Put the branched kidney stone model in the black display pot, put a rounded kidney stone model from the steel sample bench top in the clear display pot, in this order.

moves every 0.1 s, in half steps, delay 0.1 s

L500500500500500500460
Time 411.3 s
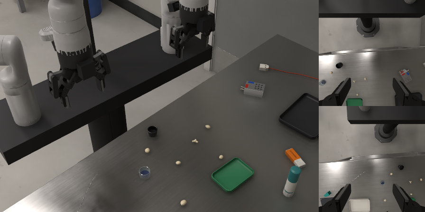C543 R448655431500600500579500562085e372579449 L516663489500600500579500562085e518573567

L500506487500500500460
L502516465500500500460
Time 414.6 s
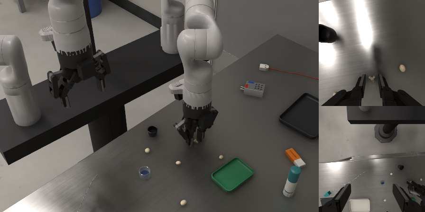C543 R448655431500600500579500562085e372579449 L517708445500600500585500552028e522609521

hold
L500504500500500500483
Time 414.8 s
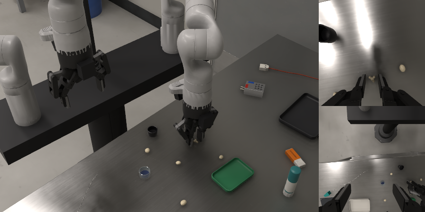C543 R448655431500600500579500562085e372579449 L517707445500600500585500552020e522609521

hold
hold
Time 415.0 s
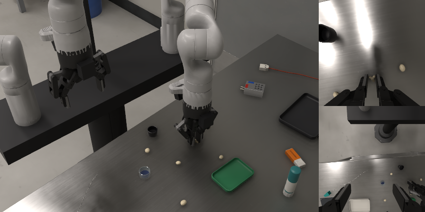C543 R448655431500600500579500562085e372579449 L517707445500600500585500552018e522609521

hold
hold
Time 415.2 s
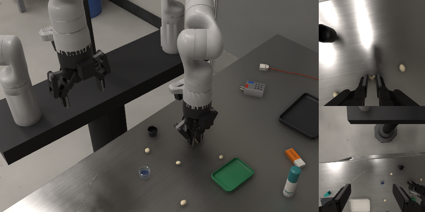C543 R448655431500600500579500562085e372579449 L517707445500600500585500552014e522609521

hold
hold
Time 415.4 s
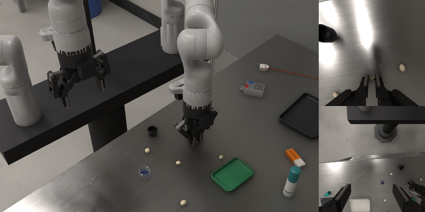C543 R448655431500600500579500562085e372579449 L517707445500600500585500552014e522609521

hold
L497486501
L492466503
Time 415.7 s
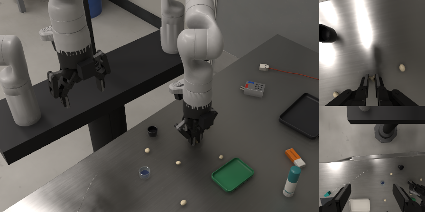C543 R448655431500600500579500562085e372579449 L517707445500600500585500552014e522609521

L478442504
L462436508
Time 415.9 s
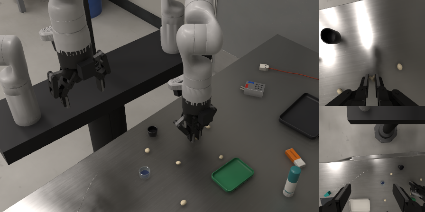C543 R448655431500600500579500562085e372579449 L515701445500600499585500552014e521606523

L446446513
L437460518
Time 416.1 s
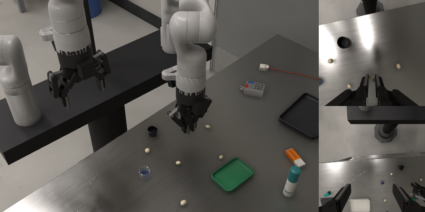C543 R448655431500600500579500562085e372579449 L509695447500600499585500552014e518603525

L428474522
L425488520
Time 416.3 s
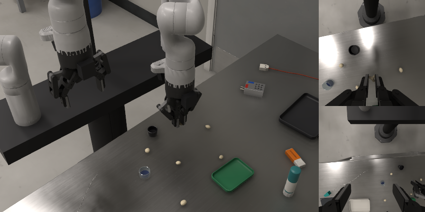C543 R448655431500600500579500562085e372579449 L504692449500600500585500552014e516602526

L430502519e461486507
L440512517
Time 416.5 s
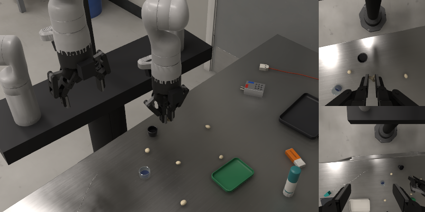C543 R448655431500600500579500562085e372579449 L495691451500600500585500552014e512599527

L458518512
L472520506
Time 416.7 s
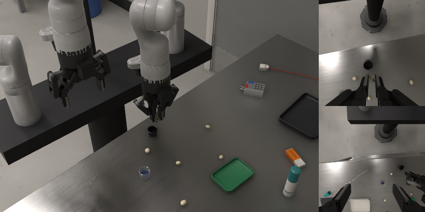C543 R448655431500600500579500562085e372579449 L488693453501600500585500552014e507598528

L487514504
hold
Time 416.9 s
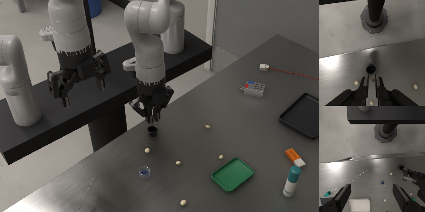C543 R448655431500600500579500562085e372579449 L487695453500600500585500552014e507598528

L500500500
hold
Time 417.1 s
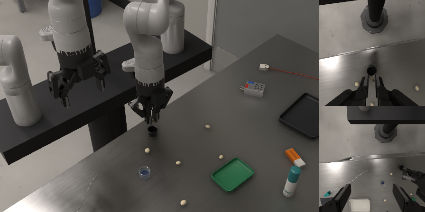C543 R448655431500600500579500562085e372579449 L487695454500600500585500552014e507598528

L500502500
L500512500
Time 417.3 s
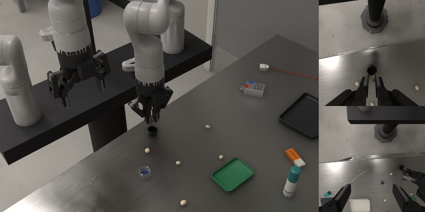C543 R448655431500600500579500562085e372579449 L487695453500600500585500552014e507598528

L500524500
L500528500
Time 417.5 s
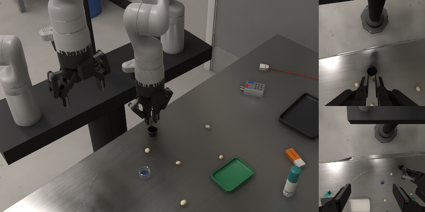C543 R448655431500600500579500562085e372579449 L487698454500600500585500552014e507599527

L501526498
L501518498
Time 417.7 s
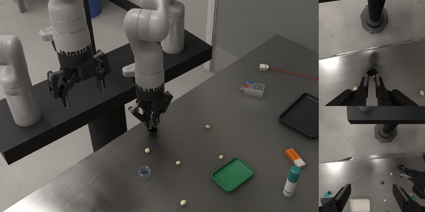C543 R448655431500600500579500562085e372579449 L487700453500600500585500552014e507600527

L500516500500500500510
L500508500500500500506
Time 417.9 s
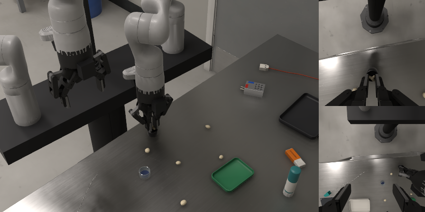C543 R448655431500600500579500562085e372579449 L487702453500600500585500552014e507600526

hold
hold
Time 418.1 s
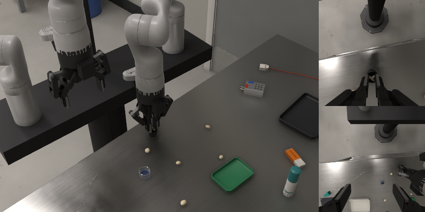C543 R448655431500600500579500562085e372579449 L487703453500600500585500552014e507600526

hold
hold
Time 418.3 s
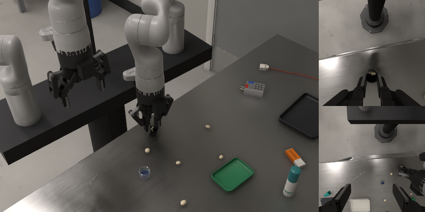C543 R448655431500600500579500562085e372579449 L487703453500600500585500552024e507600526

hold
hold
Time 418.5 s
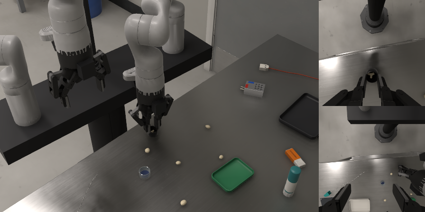C543 R448655431500600500579500562085e372579449 L487703453500600500585500552024e507600526

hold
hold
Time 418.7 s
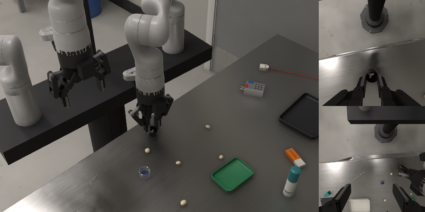C543 R448655431500600500579500562085e372579449 L487703453500600500585500552020e507600526

hold
hold
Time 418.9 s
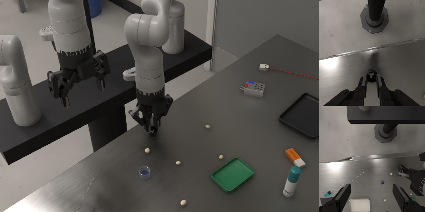C543 R448655431500600500579500562085e372579449 L487703453500600500585500552020e507600526

hold
R519514503500500500460 L500476504
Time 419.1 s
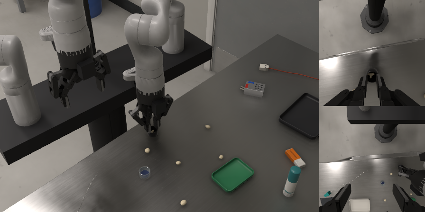C543 R448655431500600500579500562085e372579449 L487703453500600500585500552020e507600526

R539530506500500500460 L501450512
R558542509500500500460 L504424524
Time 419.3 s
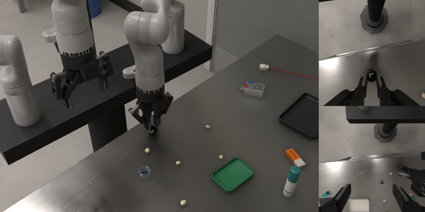C543 R451657432500600500579500562085e373580448 L487699454500600500585500552020e507600527

R564550510 L506418541502500501540
R568556512 L507412553500500500540
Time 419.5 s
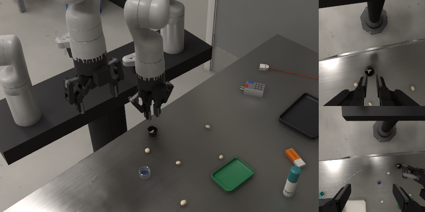C543 R459663433500600500579500562077e382583443 L487688459500600500585500552020e508593533

R568560512498500499460 L506414559500500500540
R566564511498500499467 L506420568502500501540
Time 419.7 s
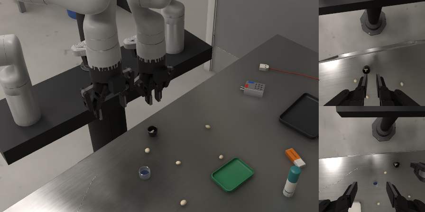C543 R467670434499600500579500562048e389586440 L488678465500600499585501552020e509587541

R563568509 L510422570502500501540
R555570507 L509424572500500500540
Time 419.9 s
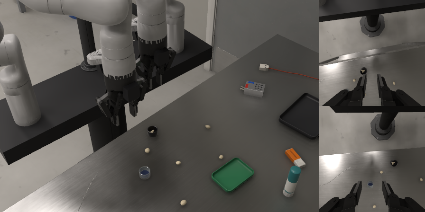C543 R474677435499600500579501561045e396590437 L489670473500600499585501552037e510581549

R547570508 L508430573503500499540
R536566505501500498500 L508440569503500499534
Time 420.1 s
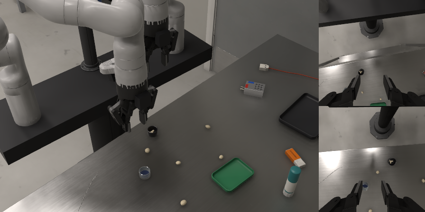C543 R478683435499600500579501561036e399592436 L490664479500600499585501552058e511578553

R527558505 L507452562
R515546501 L506466550
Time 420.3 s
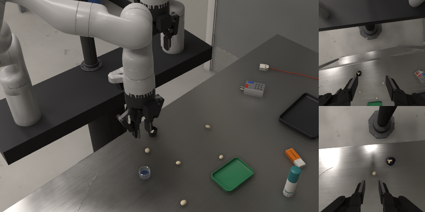C543 R482692436499600500579500561030e405597433 L491656488500600499585500552070e511573564

R510534503 L504480538
R503518499 L501490521
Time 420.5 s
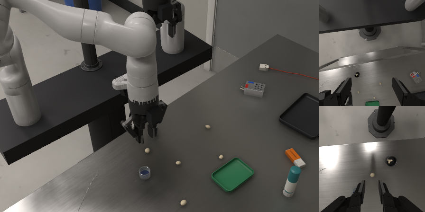C543 R483696436500600500579500562030e407599432 L491654492500600500585500552085e511571569

R500504500
R500498500
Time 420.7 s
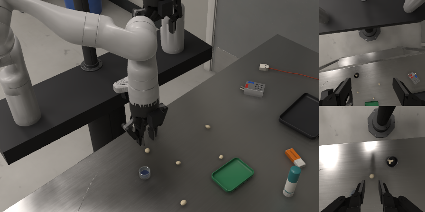C543 R483697436500600500579500561030e407599432 L492653493500600500585500552085e511571569

hold
R500502500
R500512500e500510491
